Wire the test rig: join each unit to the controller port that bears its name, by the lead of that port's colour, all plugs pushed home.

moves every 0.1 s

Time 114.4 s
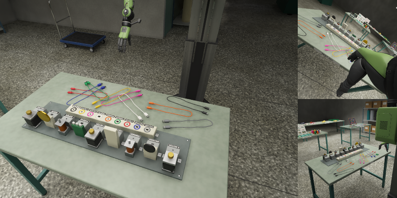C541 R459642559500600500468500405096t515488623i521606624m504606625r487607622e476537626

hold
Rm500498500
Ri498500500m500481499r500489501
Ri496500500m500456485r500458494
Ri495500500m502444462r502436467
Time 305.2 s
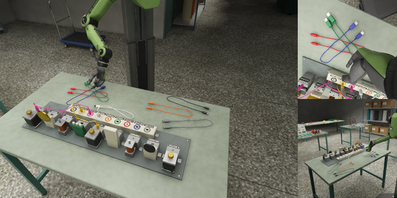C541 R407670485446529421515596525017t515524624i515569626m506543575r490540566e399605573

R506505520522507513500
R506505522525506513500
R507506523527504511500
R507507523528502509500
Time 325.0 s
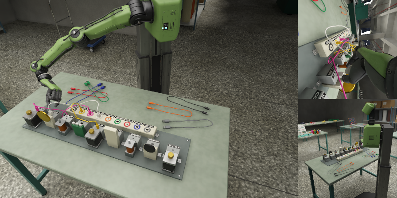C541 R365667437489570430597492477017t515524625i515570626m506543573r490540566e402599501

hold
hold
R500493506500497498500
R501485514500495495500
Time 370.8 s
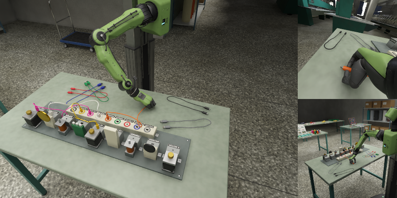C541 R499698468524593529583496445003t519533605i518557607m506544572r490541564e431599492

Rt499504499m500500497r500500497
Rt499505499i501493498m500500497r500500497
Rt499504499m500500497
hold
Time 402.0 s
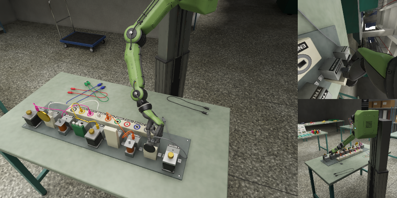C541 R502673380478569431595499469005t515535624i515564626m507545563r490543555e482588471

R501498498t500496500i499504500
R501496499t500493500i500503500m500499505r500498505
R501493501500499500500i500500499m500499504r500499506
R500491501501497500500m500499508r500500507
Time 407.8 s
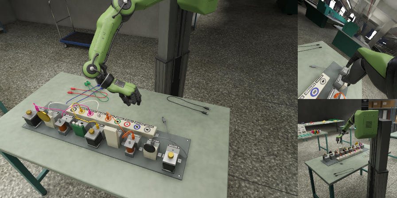C541 R481630400525597501594476477017t515524624i515569625m507543574r490540566e472550452

R491464495522511500500
R492464496522511501500
R491464496523512502500
R491465495522513503500
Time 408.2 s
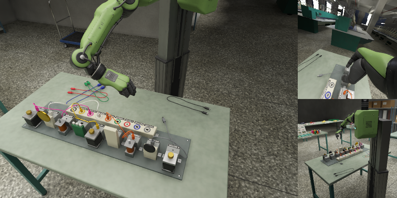C541 R477616399526593526590487458017t515524624i515569625m507543574r490540566e476543446

R493469495518511503500
R496476497514509503500
R498487499508505502500
hold
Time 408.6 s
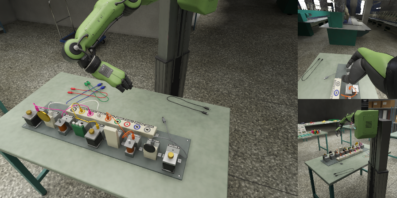C541 R475606398526587542583501445017t515524624i515569625m507543574r490540566e478541443

hold
hold
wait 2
B498500503
B492500510
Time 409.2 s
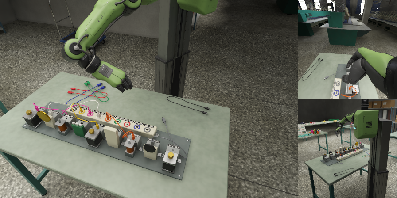C541 R475606398526587542584501445017t515524624i515569625m507543574r490540566e478541443

B482500521
R500499502 B473499533
B465499544
R500499502 B457498552
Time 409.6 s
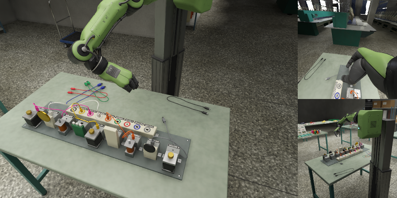C541 R481606398523587544588501453017t515524624i515569625m507543574r490540566e480541444

B450497559
B445497567
R500500500 B440496571
B437496575
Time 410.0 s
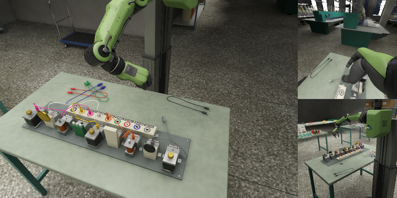C541 R494606401513587547596501471017t515524624i515569625m507543574r490540566e484541446

B435495578
B435495578
B436495576
B438495573
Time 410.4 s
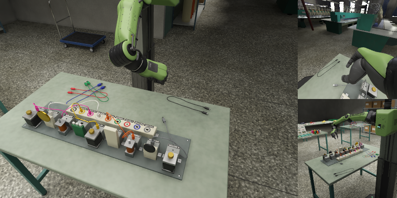C541 R508606409502587549600501495017t515524624i515569625m507543574r490540566e488541449

B440496570
B445496564
B451497558
B459497549
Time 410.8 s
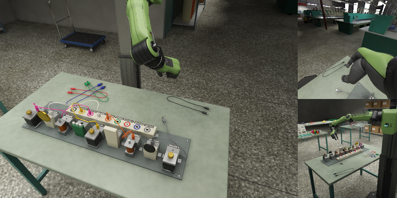C541 R518606418492587549599501515017t515524624i515569625m507543574r490540566e491540453

B466498539
R501500499 B474498529
B483499518
B493499508
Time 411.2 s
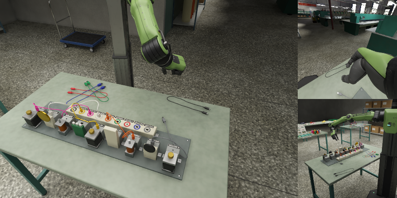C541 R521606422487587548597501525017t515524624i515569625m507543574r490540566e491541455

R500500500
hold
hold
R500500501
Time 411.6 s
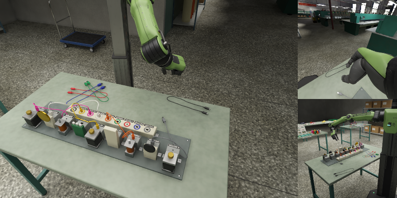C541 R522606422487587548597501525017t515524624i515569625m507543574r490540566e491541455

hold
hold
hold
hold
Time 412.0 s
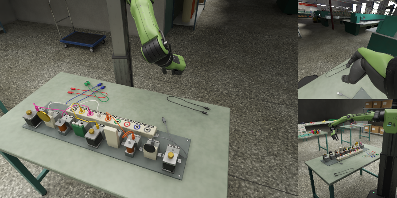C541 R522606422487587548597501525017t515524624i515569625m507543574r490540566e491541455

B500500500
R500503500e500503500
R500507501e500507500
R500511500e500511500
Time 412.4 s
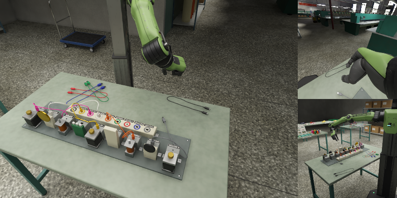C541 R522607422487587547597501525017t515524624i515569625m507543574r490540566e491542455

R500515500e500515500
R500518500e500519500
R500522500e500521500
R500525500e499522500
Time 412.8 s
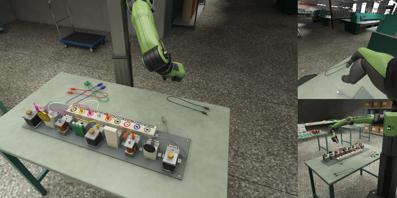C541 R522614422487587548597501525017t515524624i515569625m507543574r490540566e491550455

R500526500e499523500
R500525500e499522500
R500524499e499522500
R500522499e500522500
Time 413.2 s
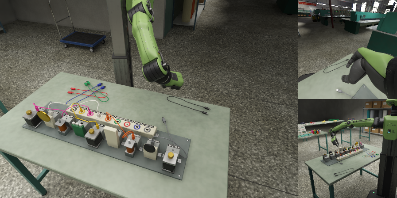C541 R522627422487587547597501525017t515524624i515569625m507543574r490540566e491560455

R500521500e500522500
R500523500e500522500
R500523499e500522500
R500523499e500522500
